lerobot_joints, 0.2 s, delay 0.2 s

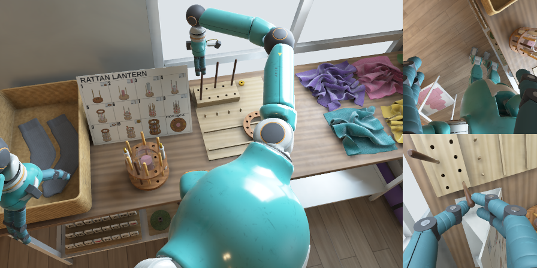R joints 94 85 -84 80 108 -92 -115, 464 -450 234, -16 4 -99, -63 77 13, 5, tips 0 -9 146, 12 10 148, -12 17 147. L joints 128 87 -70 107 -51 115 -15, 327 273 496, 0 -1 -100, 27 -96 1, 126, tips 0 75 145, 12 -74 147, -12 -74 147. Torso joints 471. Base. Camera -57 245 1162, 30 -42 -85, -78 -63 4
{"right_j1.pos": 93.7, "right_j2.pos": 84.6, "right_j3.pos": -84.4, "right_j4.pos": 80.0, "right_j5.pos": 108.1, "right_j6.pos": -92.3, "right_j7.pos": -115.1, "right_grip.pos": 4, "right_thumb_x.pos": 0.0, "right_thumb_y.pos": -8.6, "right_thumb_z.pos": 145.8, "right_index_x.pos": 11.5, "right_index_y.pos": 10.4, "right_index_z.pos": 147.7, "right_middle_x.pos": -11.5, "right_middle_y.pos": 17.0, "right_middle_z.pos": 146.7, "left_j1.pos": 128.3, "left_j2.pos": 87.1, "left_j3.pos": -69.9, "left_j4.pos": 107.3, "left_j5.pos": -50.7, "left_j6.pos": 114.9, "left_j7.pos": -15.5, "left_grip.pos": 100, "left_thumb_x.pos": 0.0, "left_thumb_y.pos": 75.1, "left_thumb_z.pos": 145.4, "left_index_x.pos": 11.5, "left_index_y.pos": -74.1, "left_index_z.pos": 146.5, "left_middle_x.pos": -11.5, "left_middle_y.pos": -74.1, "left_middle_z.pos": 146.5, "t1.pos": 471.0, "forward.pos": 0.0, "left.pos": 0.0, "turn_left.pos": 0.0}

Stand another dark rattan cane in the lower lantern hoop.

{"right_j1.pos": 104.0, "right_j2.pos": 84.3, "right_j3.pos": -82.7, "right_j4.pos": 74.1, "right_j5.pos": 109.4, "right_j6.pos": -105.2, "right_j7.pos": -118.3, "right_grip.pos": 0, "right_thumb_x.pos": 0.0, "right_thumb_y.pos": -2.7, "right_thumb_z.pos": 143.2, "right_index_x.pos": 11.5, "right_index_y.pos": 2.0, "right_index_z.pos": 144.5, "right_middle_x.pos": -11.5, "right_middle_y.pos": 17.5, "right_middle_z.pos": 146.7, "left_j1.pos": 128.2, "left_j2.pos": 87.1, "left_j3.pos": -69.9, "left_j4.pos": 107.3, "left_j5.pos": -50.7, "left_j6.pos": 114.9, "left_j7.pos": -15.5, "left_grip.pos": 100, "left_thumb_x.pos": 0.0, "left_thumb_y.pos": 75.1, "left_thumb_z.pos": 145.4, "left_index_x.pos": 11.5, "left_index_y.pos": -74.1, "left_index_z.pos": 146.5, "left_middle_x.pos": -11.5, "left_middle_y.pos": -74.1, "left_middle_z.pos": 146.5, "t1.pos": 471.0, "forward.pos": -0.1, "left.pos": 0.0, "turn_left.pos": 0.0}
